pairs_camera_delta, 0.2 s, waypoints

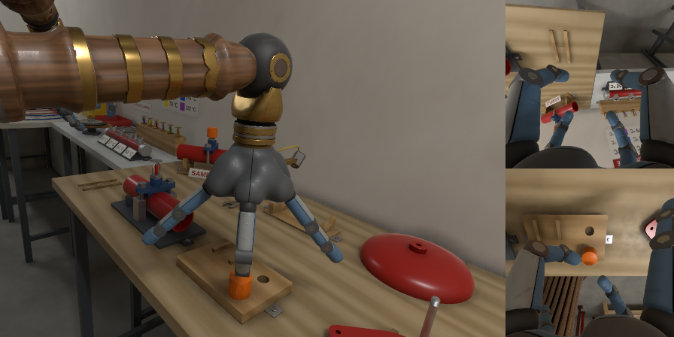R -15 137 479, -9 95 29, -1 29 -96, 50, tips 0 -35 165, 144 0 159, 1 35 164, -146 0 158. L -493 -164 916, 9 77 63, -100 9 3, 110, tips 0 65 179, 64 0 179, 0 -65 179, -65 0 178. Base. Camera 1238, 9 -95 -29

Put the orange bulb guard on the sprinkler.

R: position x=-1 y=+4 z=+1 grip=+1 thumb thumb_x=+0 thumb_y=-1 thumb_z=+0 index index_x=+1 index_y=+0 index_z=-1 middle middle_x=+1 middle_y=+0 middle_z=+0 ring ring_x=+0 ring_y=+0 ring_z=+0 | L: position x=+0 y=+0 z=+0 grip=-1 thumb thumb_x=+0 thumb_y=+0 thumb_z=+0 index index_x=+0 index_y=+0 index_z=+0 middle middle_x=+0 middle_y=+0 middle_z=+0 ring ring_x=+0 ring_y=+0 ring_z=+0 | base forward=+1 left=+0 turn_left=+0.0
